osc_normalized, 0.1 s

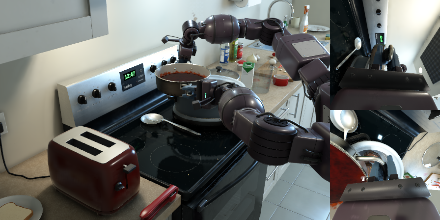R 528 -707 265, 14 -33 -93, -17 -94 30, 14. L 590 -291 294, 72 -68 -12, -3 -20 98, 15. Camera 845 840 778, -14 -89 -43, -99 15 0

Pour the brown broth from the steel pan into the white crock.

[-0.024, -0.101, 0.023, -0.018, -0.064, 0.027, 1.00, -0.060, -0.095, 0.019, -0.010, -0.055, 0.029, 0.98]
